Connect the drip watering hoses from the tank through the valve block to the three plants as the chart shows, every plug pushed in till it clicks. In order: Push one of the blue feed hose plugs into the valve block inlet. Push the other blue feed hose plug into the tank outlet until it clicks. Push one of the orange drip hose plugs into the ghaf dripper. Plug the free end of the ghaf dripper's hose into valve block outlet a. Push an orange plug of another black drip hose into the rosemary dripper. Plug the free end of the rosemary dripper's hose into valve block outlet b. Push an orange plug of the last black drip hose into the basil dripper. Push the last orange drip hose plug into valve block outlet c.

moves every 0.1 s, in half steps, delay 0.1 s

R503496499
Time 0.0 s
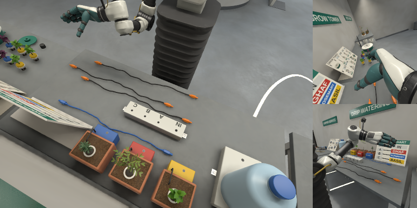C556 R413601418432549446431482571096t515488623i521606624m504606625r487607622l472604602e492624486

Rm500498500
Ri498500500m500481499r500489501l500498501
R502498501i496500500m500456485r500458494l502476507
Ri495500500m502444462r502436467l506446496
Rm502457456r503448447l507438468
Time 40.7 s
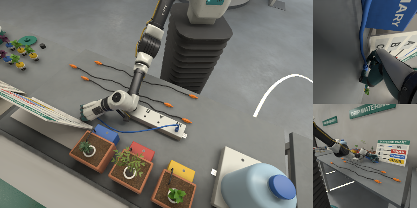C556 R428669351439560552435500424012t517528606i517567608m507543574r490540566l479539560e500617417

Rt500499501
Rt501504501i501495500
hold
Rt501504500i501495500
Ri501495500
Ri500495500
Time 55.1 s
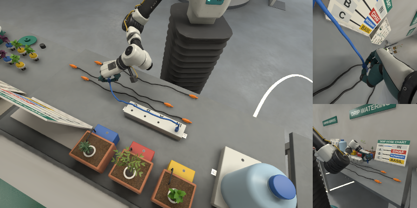C556 R451652386479596520406486470004t518533606i518559608m507545563r490543556l478542551e476620463

Rt500509495i502491495l500500499
R503496499t500506496i501493496
R502496501
hold
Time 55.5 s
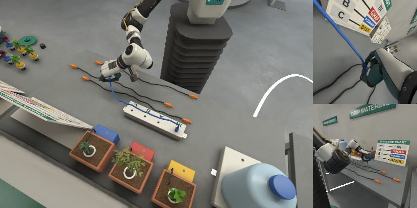C556 R451652386480596519405486471004t518533606i519559608m507545563r490543555l478542550e475619464

B501502500
B504509502
B508519506
B512529509
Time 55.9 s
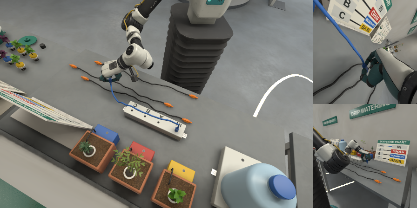C556 R453652386480596519405486471004t518533606i518560608m507545563r490543555l478542550e476619463

B515538511
B519546513
B522553515
B523558517
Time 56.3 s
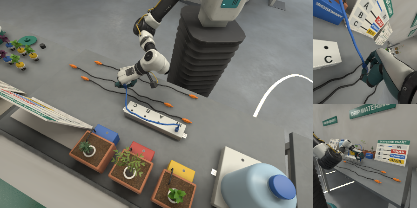C556 R475652376479596519406486467004t518533606i518560608m507545563r490543555l478542550e493620456

B524562518
B525564519
B525563518
B526564518
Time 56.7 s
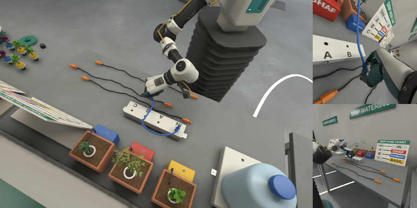C556 R508652364478596518408486462004t518533606i518560608m507545563r490543555l478542550e520619445

B524559517
B522554516
B519547514
B516540512
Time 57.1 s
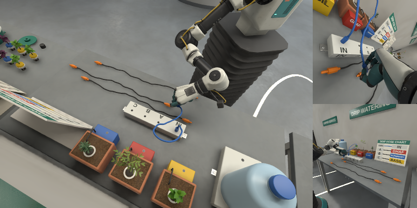C556 R539652353477596517410486458004t518533606i518560608m507545563r490543555l478542550e548619435

B513531509
Rt500507496i502492496l501500501 B509522506
Rt500506497 B505512504
hold
